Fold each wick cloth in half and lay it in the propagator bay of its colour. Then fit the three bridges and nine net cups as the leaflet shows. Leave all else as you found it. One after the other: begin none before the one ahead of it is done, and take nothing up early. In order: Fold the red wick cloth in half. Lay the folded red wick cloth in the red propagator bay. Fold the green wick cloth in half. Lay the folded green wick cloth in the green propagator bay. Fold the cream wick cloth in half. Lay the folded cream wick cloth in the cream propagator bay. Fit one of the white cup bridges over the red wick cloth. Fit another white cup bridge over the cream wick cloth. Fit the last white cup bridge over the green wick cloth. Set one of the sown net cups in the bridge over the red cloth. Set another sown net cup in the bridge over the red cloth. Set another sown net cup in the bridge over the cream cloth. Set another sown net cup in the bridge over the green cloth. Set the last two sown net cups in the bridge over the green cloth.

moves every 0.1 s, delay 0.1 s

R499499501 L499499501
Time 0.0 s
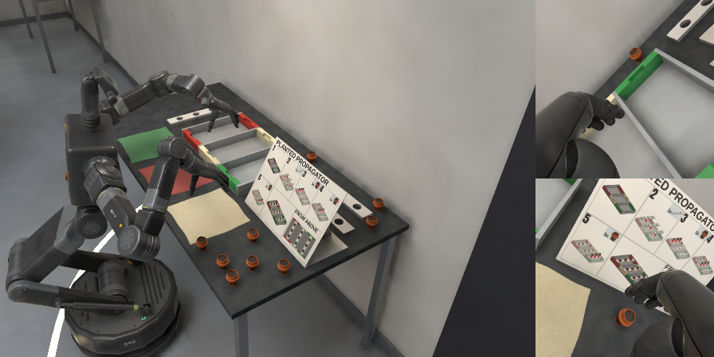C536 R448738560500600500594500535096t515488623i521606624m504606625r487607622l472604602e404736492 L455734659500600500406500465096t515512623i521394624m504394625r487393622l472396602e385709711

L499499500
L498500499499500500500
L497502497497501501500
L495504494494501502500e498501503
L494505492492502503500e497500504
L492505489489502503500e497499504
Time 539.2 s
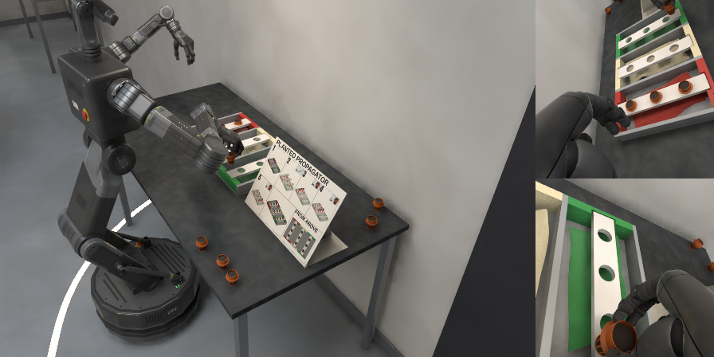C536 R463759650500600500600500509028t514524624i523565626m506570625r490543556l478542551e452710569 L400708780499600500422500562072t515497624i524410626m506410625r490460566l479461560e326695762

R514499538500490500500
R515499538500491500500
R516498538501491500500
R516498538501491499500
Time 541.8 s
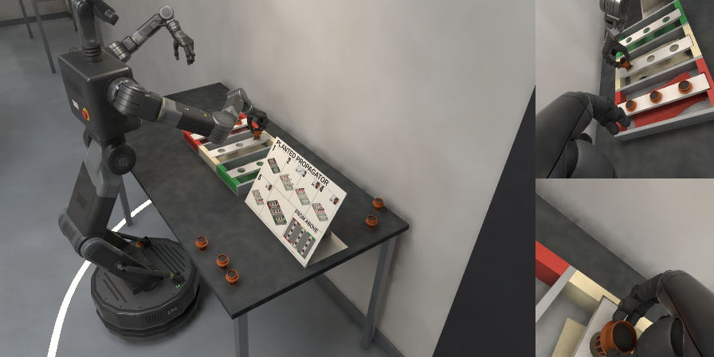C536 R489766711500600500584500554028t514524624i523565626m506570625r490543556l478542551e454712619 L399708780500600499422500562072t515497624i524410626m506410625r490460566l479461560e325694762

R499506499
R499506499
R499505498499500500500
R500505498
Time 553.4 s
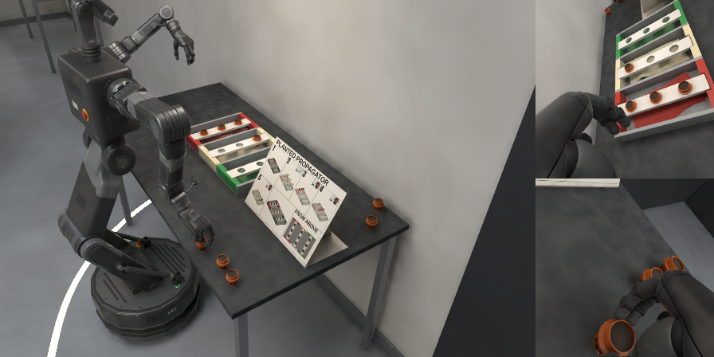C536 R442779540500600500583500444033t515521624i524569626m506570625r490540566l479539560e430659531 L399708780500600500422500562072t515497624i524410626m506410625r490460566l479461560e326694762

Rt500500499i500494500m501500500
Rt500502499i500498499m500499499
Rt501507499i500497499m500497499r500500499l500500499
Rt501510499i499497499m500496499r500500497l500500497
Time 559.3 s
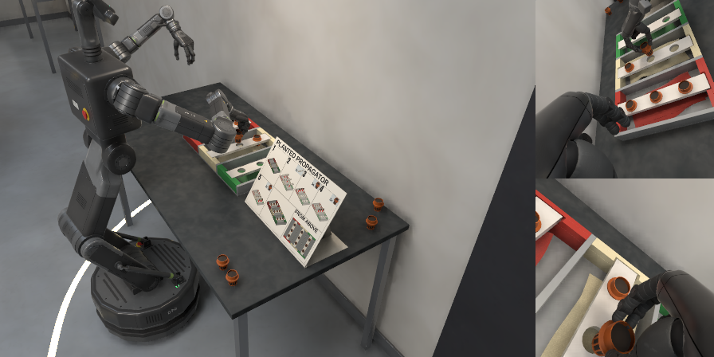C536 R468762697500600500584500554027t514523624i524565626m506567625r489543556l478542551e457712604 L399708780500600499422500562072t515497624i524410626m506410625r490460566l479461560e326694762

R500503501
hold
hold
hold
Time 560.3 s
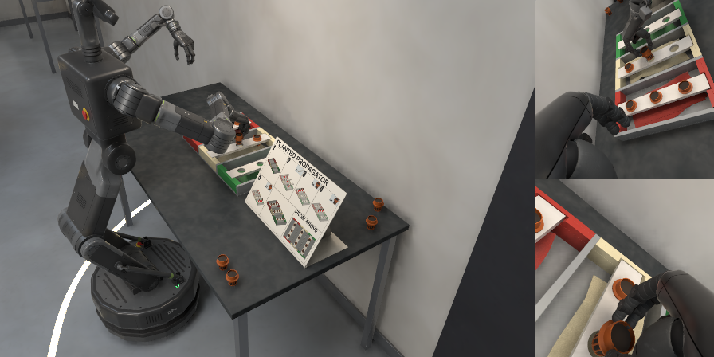C536 R468764698500600500584500554027t514523624i524565626m506567625r489543556l478542551e456713605 L399708780500600499422500562072t515497624i524410626m506410625r490460566l479461560e326694762

R500501499
R500504499t502506499i499497499m500497499
R500505499t501506499m500498499r500500501l501499501
R501505499499500500500
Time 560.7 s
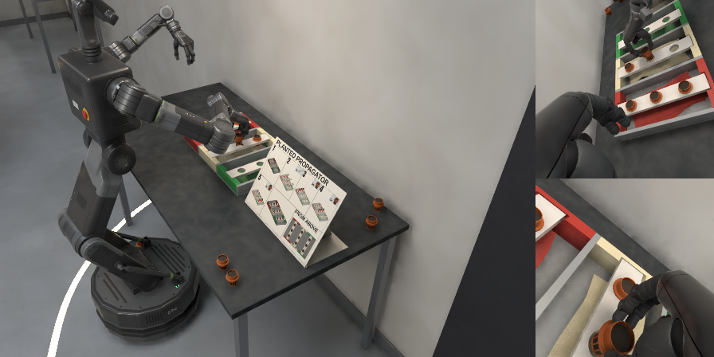C536 R468765698500600500584500554028t516523624i524565625m506566625r489543556l478542551e456714605 L399708780500600499422500562072t515497624i524410626m506410625r490460566l479461560e326694762

R501505499t500507499
R500505499
R499505499
R500505499
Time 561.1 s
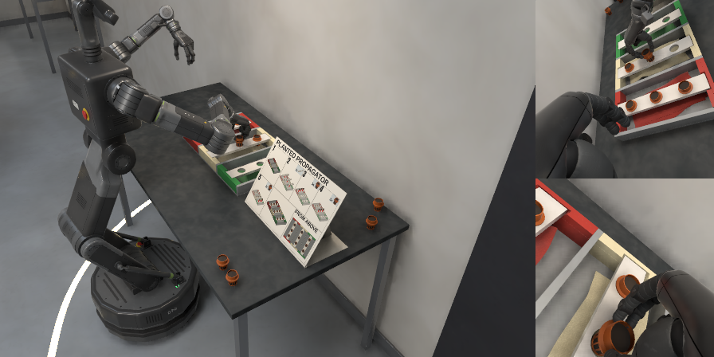C536 R469768698500600499584500554028t515523624i524565625m506567625r489543557l478541552e455714605 L399708780500600499422500562072t515497624i524410626m506410625r490460566l479461560e326694762

R500505499
R500505498t500506499r500499501l501500501
R499505499
R500505499
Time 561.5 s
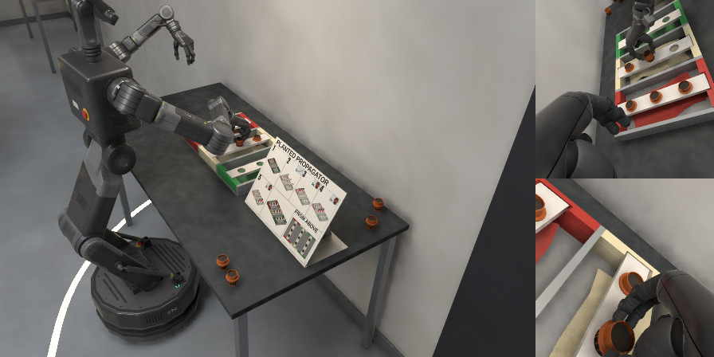C536 R469770698500600499584500554028t515523624i524565625m506567625r490542558l479541553e454715605 L399708780500600499422500562072t515497624i524410626m506410625r490460566l479461560e326694762

R500505499e500499501
R500505498
R500505498
R499506499
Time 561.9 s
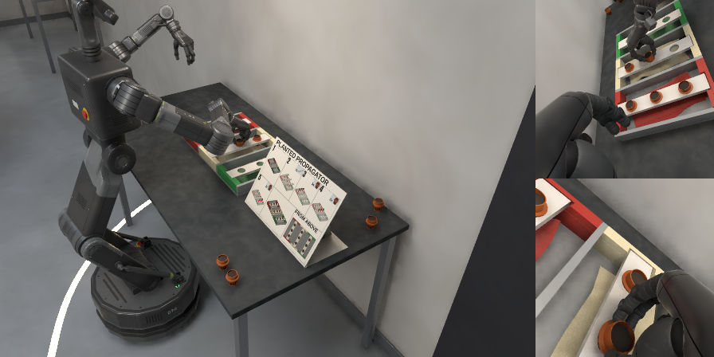C536 R469773698500600499584500554028t515523624i524565625m506567625r490542558l479541553e454715606 L399708780500600499422500562072t515497624i524410626m506410625r490460566l479461560e326694762

R499505499
R500504499
hold
R500499499t500508499
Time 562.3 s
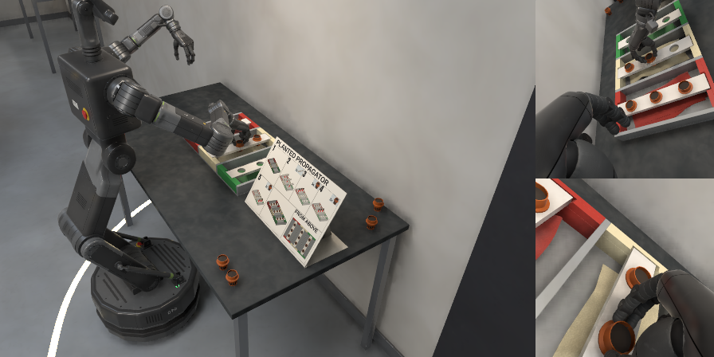C536 R469775698500600500584500554028t515522624i524565625m506566624r490542558l479541553e454716606 L399708780500600499422500562072t515497624i524410626m506410625r490460566l479461560e326694762

Rt500509499r500501499l500500499
hold
hold
Rm500497499r500500499
hold
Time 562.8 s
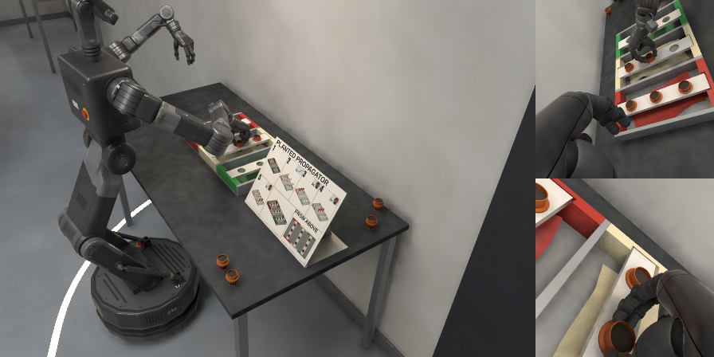C536 R469774698500600499584500554028t515523625i524565625m506567624r490542557l478541552e454716606 L399708780500600499422500562072t515497624i524410626m506410625r490460566l479461560e326694762

Rt500507498
Rt500503500i500498500m500499500
R500499498t500499500i500501500m500501500
Rt500499500
Rt500498500i500502500m500502500
Rt500498500i500503500m500503500
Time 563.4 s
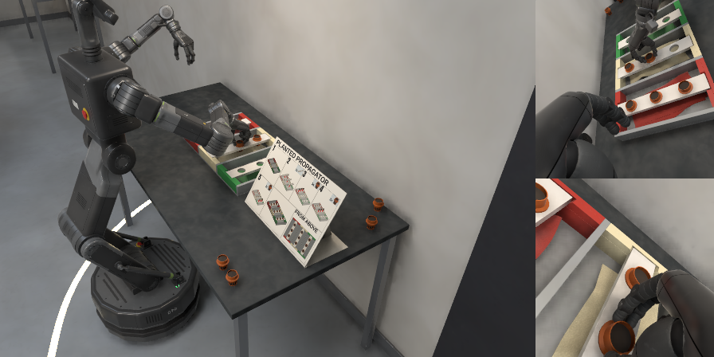C536 R469774698500600499584500554030t515521625i524566626m506568624r490542557l478541552e454716606 L399708780500600499422500562072t515497624i524410626m506410625r490460566l479461560e326694762

Rt500496500i500505500m500505500r500500501
Rt500492500i500512500m500512501r500500502l500499502
Ri500512500r500498506l501497503
Rl501499505
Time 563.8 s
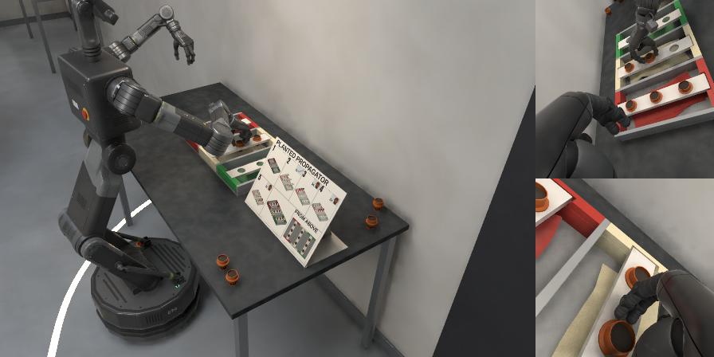C536 R469774698500600499584500554044t515516625i524575626m506576625r490542558l478540553e454716606 L399708780500600499422500562072t515497624i524410626m506410625r490460566l479461560e326694762

Rm500502500r500500504
Rr500500502l500500503
Rr500500502
Rt500501500l500500502
Rr500500502
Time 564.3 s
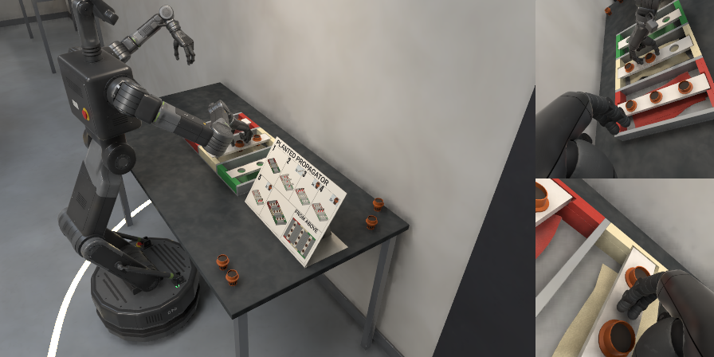C536 R469774698500600499584500554052t515513625i524581626m506580625r490541565l478539559e454716606 L399708780500600499422500562072t515497624i524410626m506410625r490460566l479461560e326694762

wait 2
R499490499
R499481499
R500471496
R498468491500501501500
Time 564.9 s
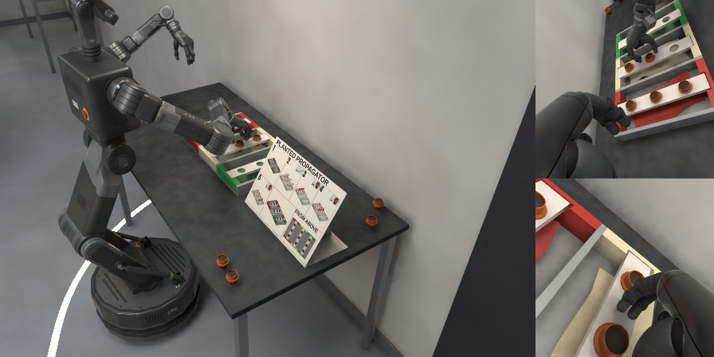C536 R469770698500600500584500554052t515513625i524581626m506580625r490541566l479539559e454715605 L399708780500600499422500562072t515497624i524410626m506410625r490460566l479461560e326694762

R495474478500505500500
R492485464500509500500
R490494453500511500500e502497465
R490496450500511500500
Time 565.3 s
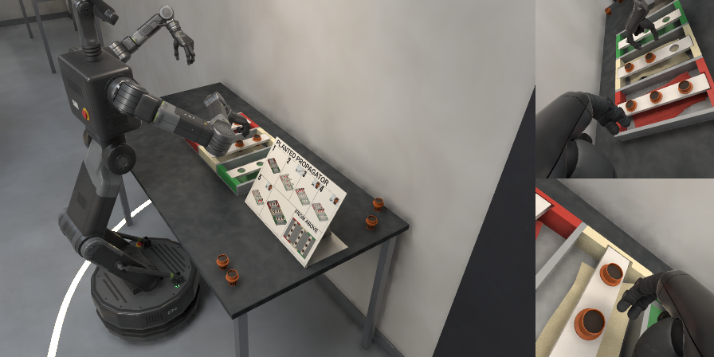C536 R467761688500600500588500547052t515513625i524581626m506580625r490541566l479539559e456713599 L399708780500600499422500562072t515497624i524410626m506410625r490460566l479461560e326694762

R490498449500511500500
R489497449500511501500
R489497450500511501500
R489498450500511500500
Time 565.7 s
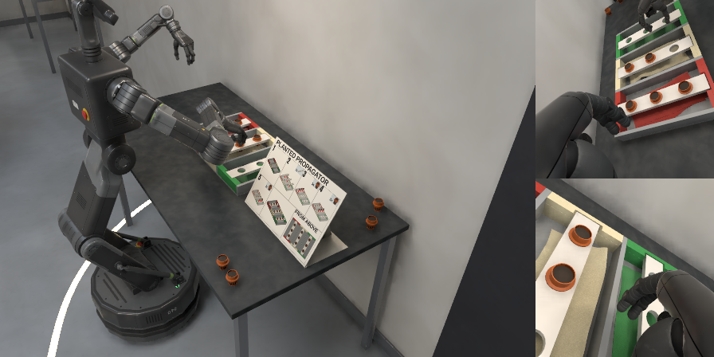C536 R463760669500600500594500533052t515513625i524581626m506580625r490541566l479539559e456711584 L399708780500600499422500562072t515497624i524410626m506410625r490460566l479461560e326694762

R491498449500511500500
R491498449499511500500e494484462
R493498449499510500500
R494499450500510501500
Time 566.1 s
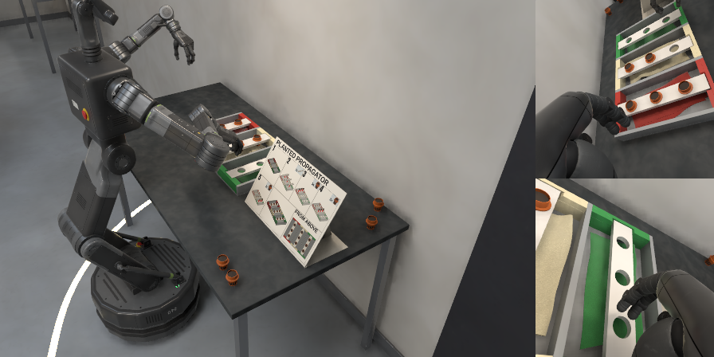C536 R459760649500600501598500519052t515513625i524581626m506580625r490541566l479539559e453707568 L399708780500600499422500562072t515497624i524410626m506410625r490460566l479461560e326694762

R497499450500510501500
R498499449500510500500
R499500449499509500500
R500500450499509500500
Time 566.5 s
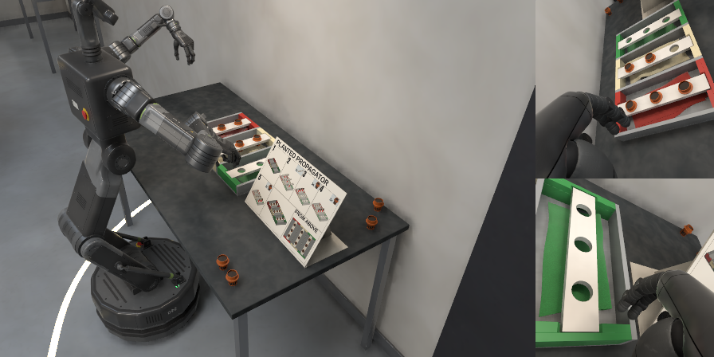C536 R458760629500600501600500505052t515513625i524581626m506580625r490541566l479539559e448697553 L400708780499600499422500562072t515497624i524410626m506410625r490460566l479461560e326694762

R502500449500509500500
R502500449500509500500
R501501449500509501500
R501500450500509501500
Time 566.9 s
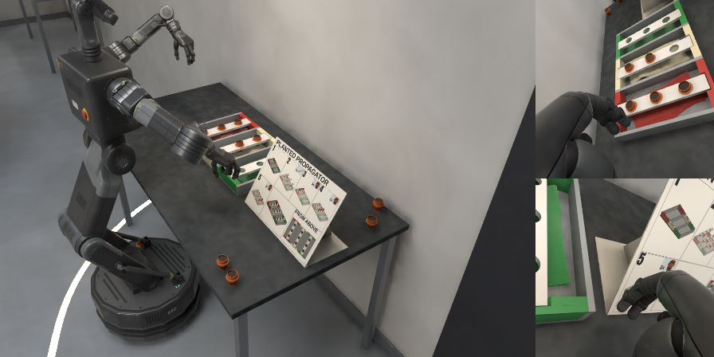C536 R459760609500600501600500493052t515513625i524581626m506580625r490541566l479539559e442681540 L400708780500600499422500562072t515497624i524410626m506410625r490460566l479461560e326694762

R502500449500510500500
R502500450499510500500
R503501450499509500500
R504501450500509500500e482466494
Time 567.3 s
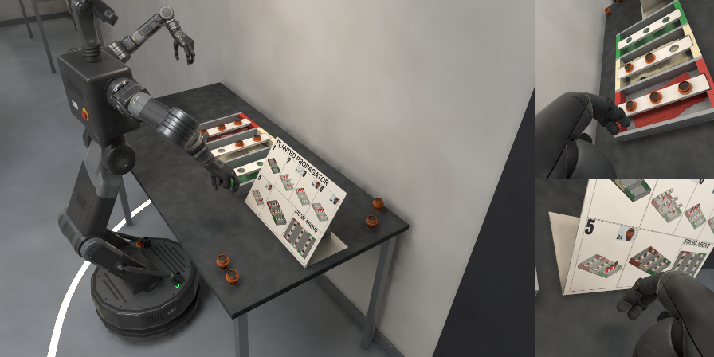C536 R460761589500600500598500480052t515513625i524581626m506580625r490541566l479539559e435663534 L399708780500600500422500562072t515497624i524410626m506410625r490460566l479461560e326694762

R504501450500507500500e482469495
R504501449500506500500
R504501450500505500500
R505501450500505500500
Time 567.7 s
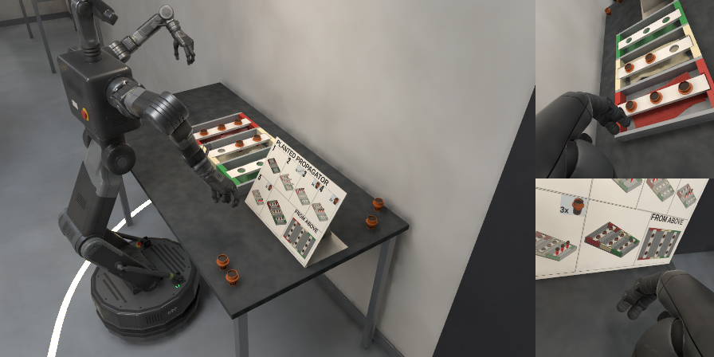C536 R462762569500600501596501471052t515513625i524581626m506580625r490541566l479539559e428650532 L399708780500600500422500562072t515497624i524410626m506410625r490460566l479461560e326694762

R506501451500504500500
R507501450499504500500
R506502450499504500500
R506502450499504500500
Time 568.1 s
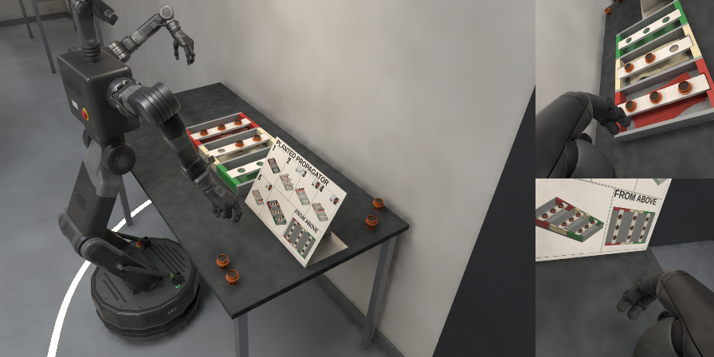C536 R464763549500600501594501465052t515513625i524581626m506580625r490541566l479539559e423643532 L399708780500600500422500562072t515497624i524410626m506410625r490460566l479461560e326694762

R506502450500504500500
R506501451500505500500
R507501451500505500500
R507501451499504500500e484509489
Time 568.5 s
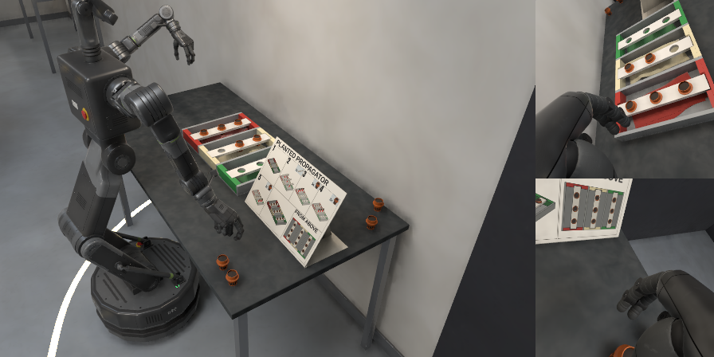C536 R467764530499600501592501460052t515513625i524581626m506580625r490541566l479539559e419642530 L399708780500600500422500562072t515497624i524410626m506410625r490460566l479461560e326694762

R507501450499504500500e479513486
R506502452500504499500e484515488
R505507457500503499500e492518491
R504513465499502500500e496521492
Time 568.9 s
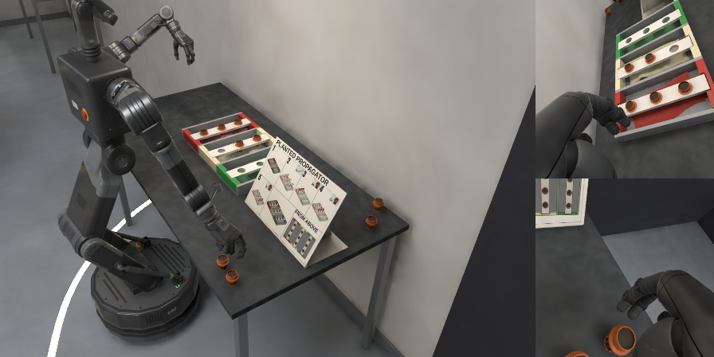C536 R469765510500600501589501455052t515513625i524581626m506580625r490541566l479539559e413647525 L399708779500600500422500562072t515497624i524410626m506410625r490460566l479461560e326694762

R503517477e497524492
R502517487499501500500e497523493
R501511495e499515496
Re500506499
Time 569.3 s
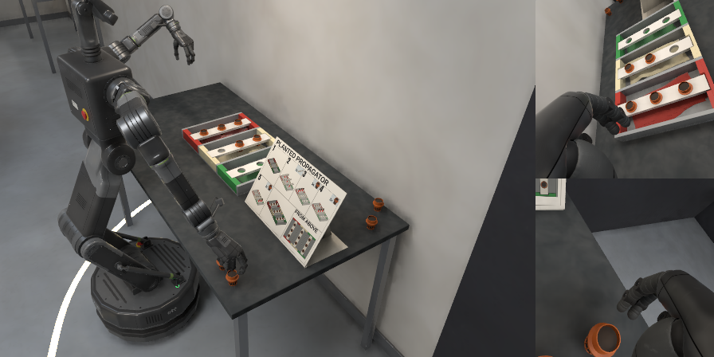C536 R471772501500600501589501453052t515513625i524581626m506580625r490541566l479539559e411656522 L399707779500600500422500562072t515497624i524410626m506410625r490460566l479461560e326694762

hold
R499498501
hold
hold
hold
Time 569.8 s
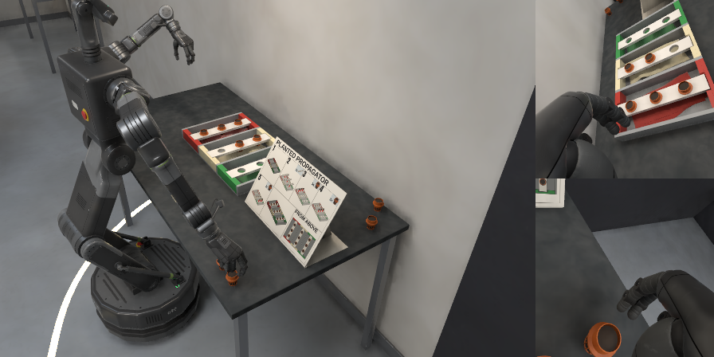C536 R471772501500600500588500453052t515513625i524581626m506580625r490541566l479539559e411657522 L399708780500600500422500562072t515497624i524410626m506410625r490460566l479461560e326694762

R500499502
hold
hold
R499498502
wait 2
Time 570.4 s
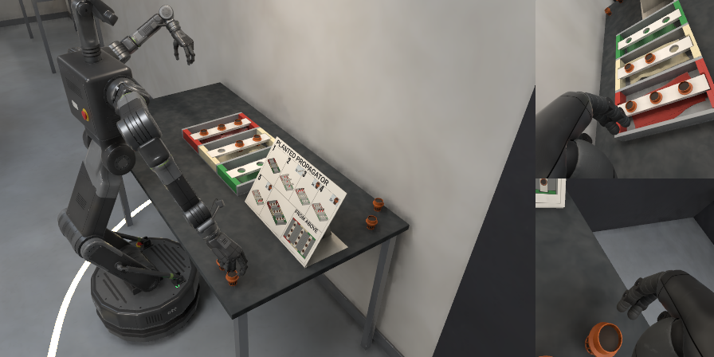C536 R471772501500600500588500453052t515513625i524581626m506580625r490541566l479539559e411657522 L399708779500600500422500562072t515497624i524410626m506410625r490460566l479461560e326694762

R500501501
R500504500
R501508500
R501509500
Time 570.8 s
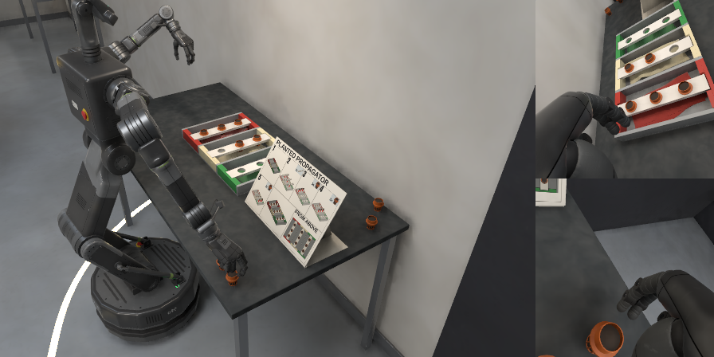C536 R471774501500600500588500453052t515513625i524581626m506580625r490541566l479539559e411658522 L399708780500600500422500562072t515497624i524410626m506410625r490460566l479461560e326694762

R501511500
R501510501
R501509501
R500506501
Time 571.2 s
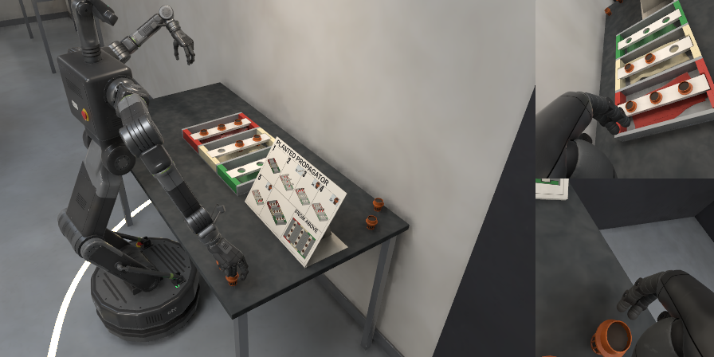C536 R471778501500600500588500453052t515513625i524581626m506580625r490541566l479539559e412662521 L399708779500600500422500562072t515497624i524410626m506410625r490460566l479461560e326694762

hold
hold
hold
Rt500505500i500495500m500495500
hold
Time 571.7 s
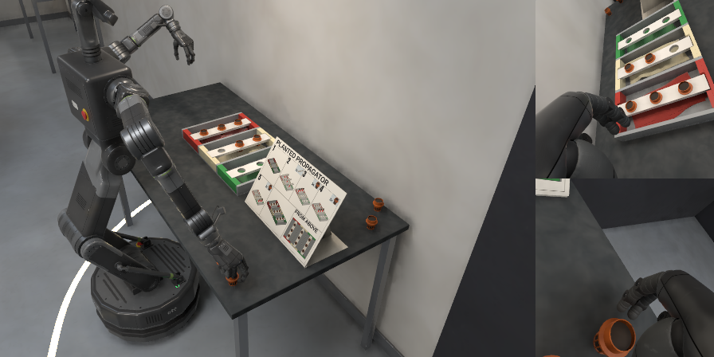C536 R471780501500600500588500453052t515513625i524581626m506580625r490541566l479539559e412664521 L399708780500600500422500562072t515497624i524410626m506410625r490460566l479461560e326694762

Rt500505500i500495500m500495500
Rt500505500i500495500m500495500
Rt500505500i500494500m500495500
Rt500505500i500494500m500495500
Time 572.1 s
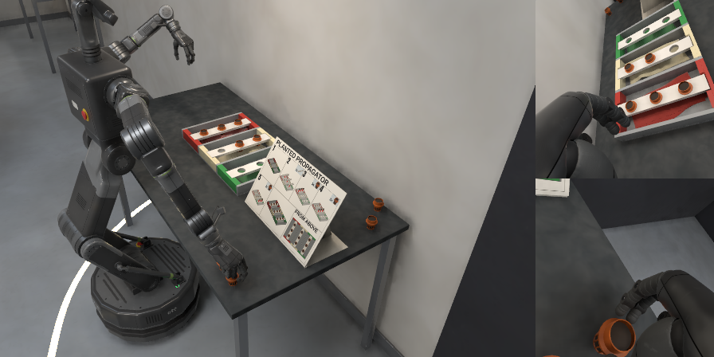C536 R471780501500600500588500453039t515520625i524574626m506574625r490541566l479539559e412664521 L399708779499600500422500562072t515497624i524410626m506410625r490460566l479461560e326694762

Rt500505500i500494500m500495500
Rt500506500i500494500m500495500
R499499501t500506500i500494500m500495500
Rt500501499i500494499m500500499
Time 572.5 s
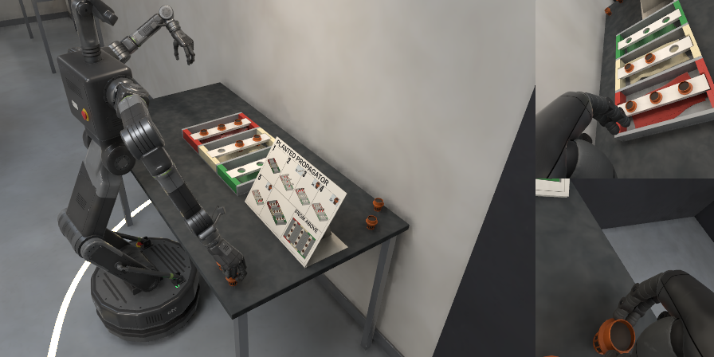C536 R471779501500600500588500453030t515523625i524567626m506570626r490541566l479539559e412664521 L399708780500600500422500562072t515497624i524410626m506410625r490460566l479461560e326694762

Rt500506499i499497499m500497499
Rt501510497i499496498m500495498r500500498l500500499
Rt501513498i499496499r500500497l501500497
hold
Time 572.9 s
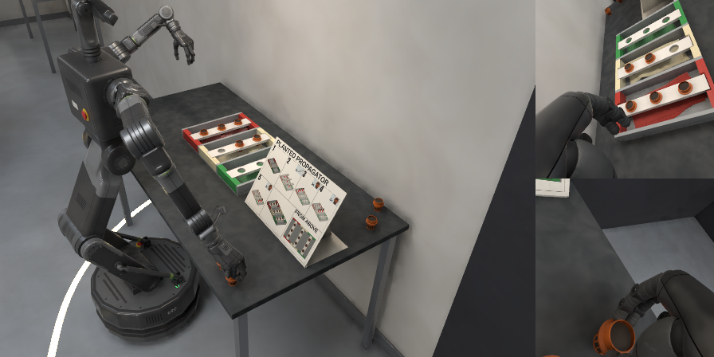C536 R471780501500600500588500453029t515524625i524566625m506570626r490541565l478539559e412664521 L399708780500600500422500562072t515497624i524410626m506410625r490460566l479461560e326694762

Rm500494498r500500497
Ri499495499r500500497l501500498
hold
Rr500500497l500500498
hold
Rr500501497l500500498
hold
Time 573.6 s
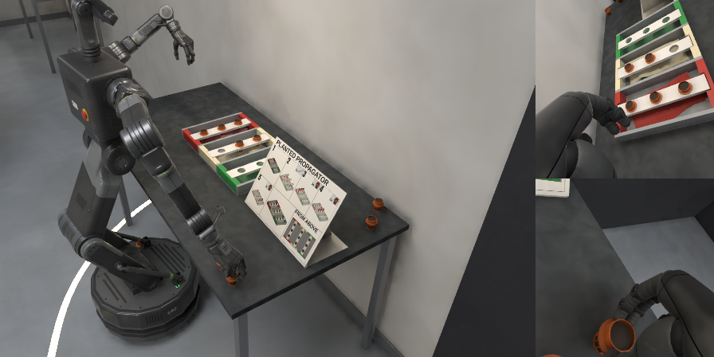C536 R471779501500600500588500453029t515524625i524567626m506570626r490540559l479539554e412664521 L399708780500600500422500562072t515497624i524410626m506410625r490460566l479461560e326694762

R500498501r500501498l500501498
R500492501
R500484500r500501498
R499474500
R499467502l500501499
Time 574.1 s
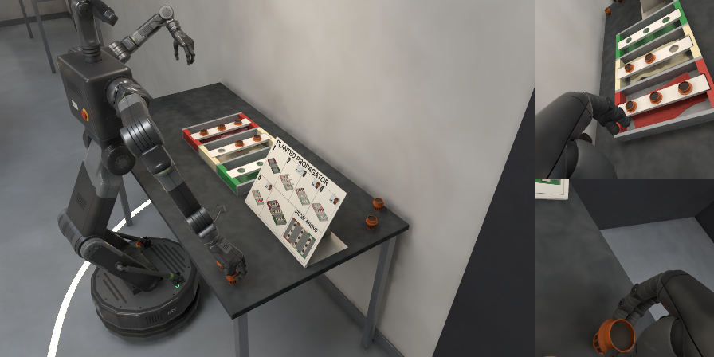C536 R471777501500600500588500453029t515524625i524567626m506570626r490542557l478540552e412661522 L400708779499600500422500562072t515497624i524410626m506410625r490460566l479461560e326694762

R499464506
R499467511500499499500
R498477522500498499500e500476507
R497487532501497500500
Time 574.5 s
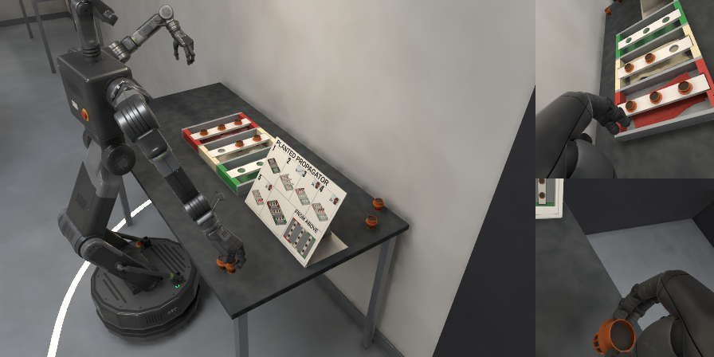C536 R471764503500600500589500454029t515524625i524567626m506570626r490542556l478541551e410650523 L399708780500600500422500562072t515497624i524410626m506410625r490460566l479461560e326694762

R496494539501497500500
R495497542500497500500
R495498544500497500500
R495498544500496500500
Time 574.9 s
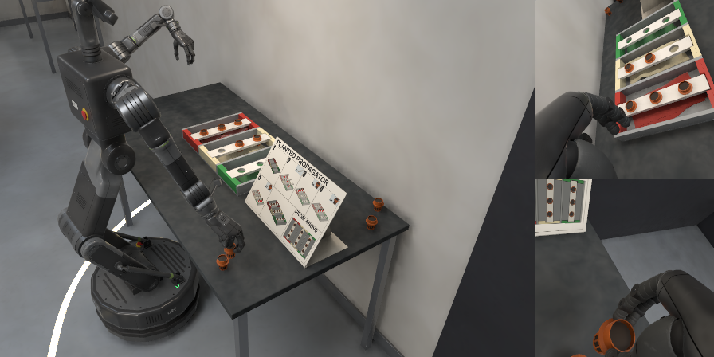C536 R470761516500600500590500457029t515524625i524567626m506570626r490542556l478541551e411644526 L399708780499600500422500562072t515497624i524410626m506410625r490460566l479461560e326694762

R495498544500496500500
R495498543500497500500
R495498544500497500500
R495498543500497500500
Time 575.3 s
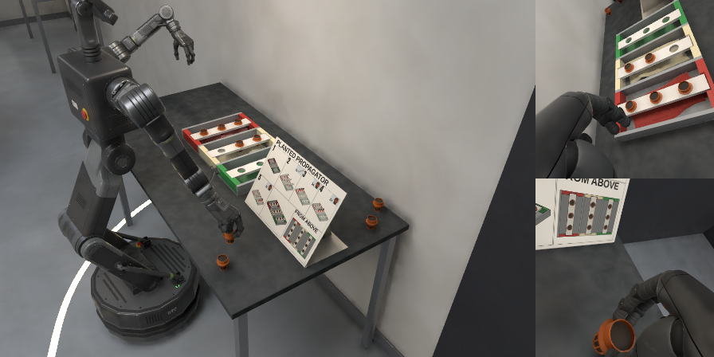C536 R468761533500600500592500461029t515524625i524567626m506570626r490542556l478541551e415642528 L399708780499600500422500562072t515497624i524410626m506410625r490460566l479461560e326694762

R495499543500496500500
R495498542501496500500e513505505
R495498543501496500500e513507504
R495498543500497500500
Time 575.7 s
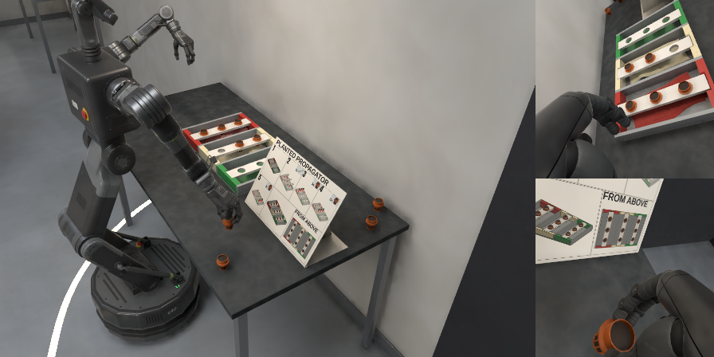C536 R466760550501600500594499466029t515524625i524567626m506570626r490542556l478541551e419644529 L399708780500600500422500562072t515497624i524410626m506410625r490460566l479461560e326694762

R496498543500497500500
R495498543500497500500
R495498543500496500500
R496499544500496500500
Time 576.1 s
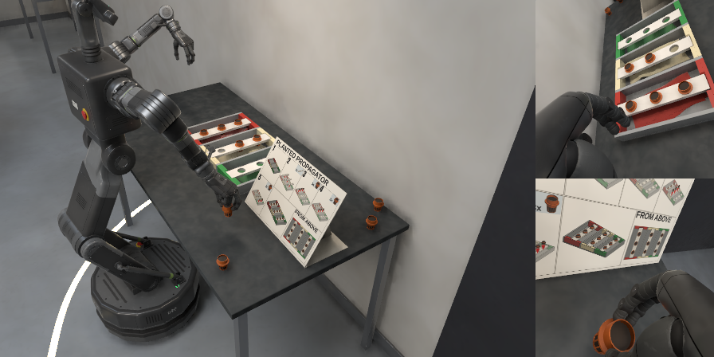C536 R464760567500600500595500470029t515524625i524567626m506570626r490542556l478541551e424649530 L399708780499600500422500562072t515497624i524410626m506410625r490460566l479461560e326694762

R496499543500495500500
R496498543501493500500
R496498543500491500500
R496498542500491500500
